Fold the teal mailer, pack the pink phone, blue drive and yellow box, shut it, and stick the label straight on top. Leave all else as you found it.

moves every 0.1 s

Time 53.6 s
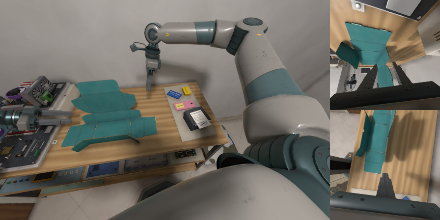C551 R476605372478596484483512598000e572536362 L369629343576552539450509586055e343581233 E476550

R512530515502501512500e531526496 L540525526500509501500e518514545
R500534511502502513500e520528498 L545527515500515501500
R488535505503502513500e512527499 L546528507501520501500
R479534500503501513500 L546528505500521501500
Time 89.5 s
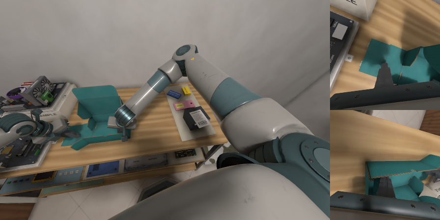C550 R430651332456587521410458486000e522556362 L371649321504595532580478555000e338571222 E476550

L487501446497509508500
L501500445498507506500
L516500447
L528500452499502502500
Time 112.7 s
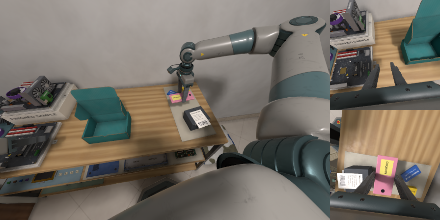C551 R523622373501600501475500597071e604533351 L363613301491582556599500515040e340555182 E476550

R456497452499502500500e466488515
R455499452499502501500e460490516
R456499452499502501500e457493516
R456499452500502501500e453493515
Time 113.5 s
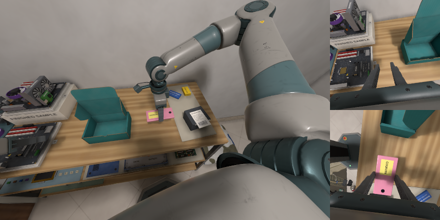C551 R491622339500600500481500598071e570526361 L363613300491582556599500515040e340555182 E476550

R454499456499502500500
R451499460500502501500
R446501469500502501500e433500498
R441501477500502501500e433501494
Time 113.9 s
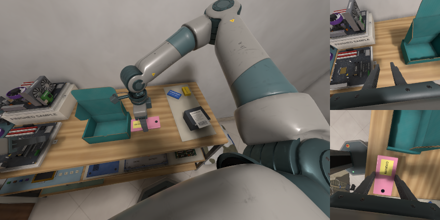C551 R472622325501600500483500599071e545525362 L363613300491582556599500515040e340555183 E476550

R438501485e436504491
R437501488e440507489
R437502491e443509487
R438502491e444509484
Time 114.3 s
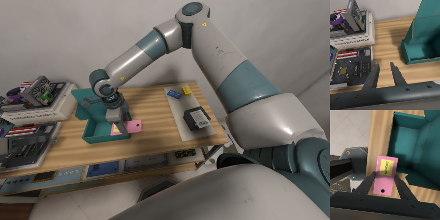C551 R448623321501600500484500599071e522526358 L363613300491582556599500515040e340555183 E476550

R438502494
R439503499
R446506512
R456508525
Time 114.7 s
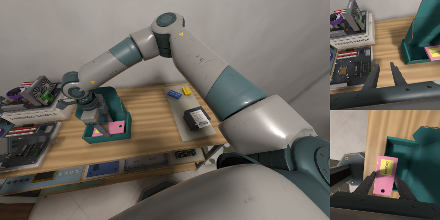C551 R427625322501600500484500599071e504531351 L363613301491582556599500515040e340555183 E476550

R469509533
R479509534
R490506524
hold
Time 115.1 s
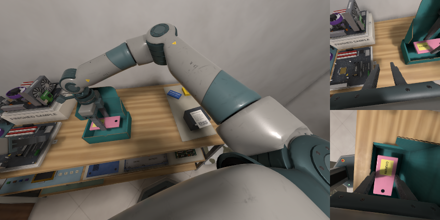C551 R419629332500600500484500599071e499537350 L363613300491582556599500515040e340555183 E476550

hold
hold
R501498500
R501500501
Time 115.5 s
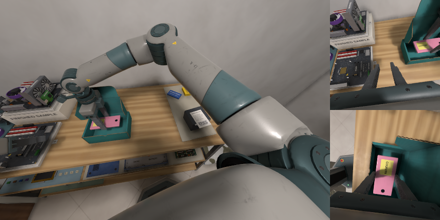C551 R419629333500600500484500599071e499537350 L363613301491582557599500515040e340555183 E476550

R500512501
R500526501
R500536500500501500500
R501538501
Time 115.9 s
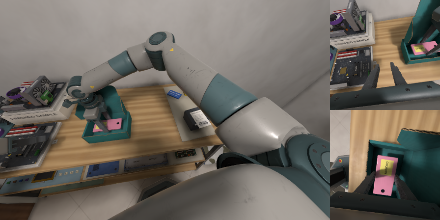C551 R418638333500600500485500599071e498543350 L363613301491582556599500515040e340555183 E476550

R501535500
R502531499
R502524499
R501517499
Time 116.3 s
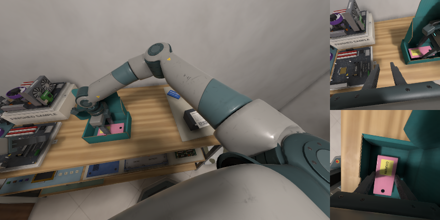C551 R418650333500600500485500599071e497551349 L363613301491582556599500515040e340555183 E476550

R501509500
hold
hold
hold
R502499499500500500512
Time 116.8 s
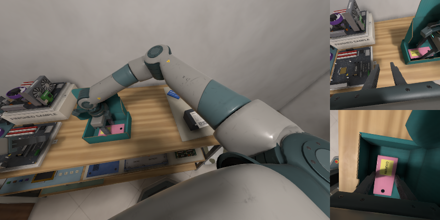C551 R418651333500600500485500599071e496552349 L363613301491582557599500515040e340555183 E476550

hold
hold
R501499500
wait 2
R501487500
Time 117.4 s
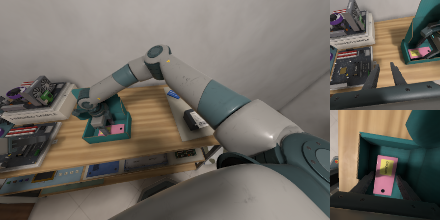C551 R418651333500600500485500599083e496552349 L363613301491582556599500515040e340555183 E476550

R501466500e501477500
R502446499
R503438496
R509442487
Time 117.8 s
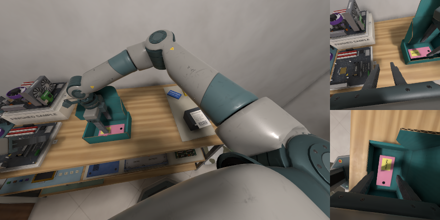C551 R419633332500600500485500599083e498542350 L363613301491582557599500515040e340555183 E476550

R517452475
R529466466
R539479462
R549489470
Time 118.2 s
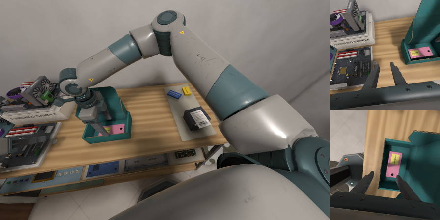C551 R429622321500600501485499599083e504530351 L363613301491582557599500515040e340555183 E476550

R557495484
R563498498e546490517
R565500506e552492517
R564500510e555494516
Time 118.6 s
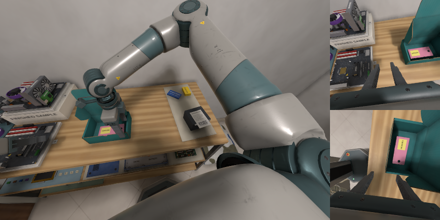C551 R451621320499600501485499599083e520525357 L363613301491582557599500515040e340555183 E476550

R562500513e556497514
R559500521e559500512
R553500531e561502510
R545500542499502500505e558504506
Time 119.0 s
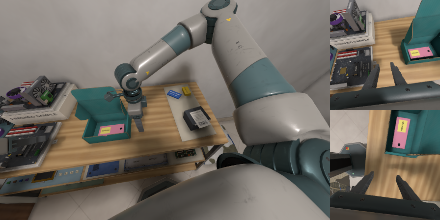C551 R471621329499600500485500599083e542524362 L363613301491582557599500515040e340555183 E476550

R538500549500505500500
R533500553500508499500
R531500555500511499500
R530500555500514499500
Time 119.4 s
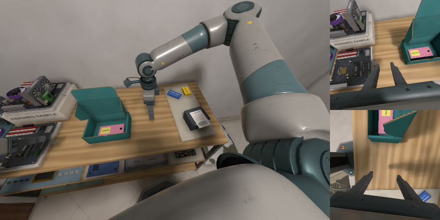C551 R483621348500600499496501600088e561526362 L363613300491582557599500515040e340555182 E476550

R531500555501515500500
R531500555501515500500e532505496
R531500555501515500500e528505496
R530499555501515500500e523504496
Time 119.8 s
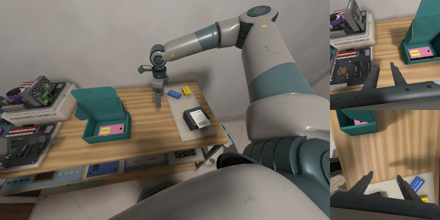C551 R494621369500600499515501599088e574529361 L363613300491582557599500515040e340555182 E476550

R530500555501515500500
R530500555501515500500
R530500555501515500500
R530499555501515500500
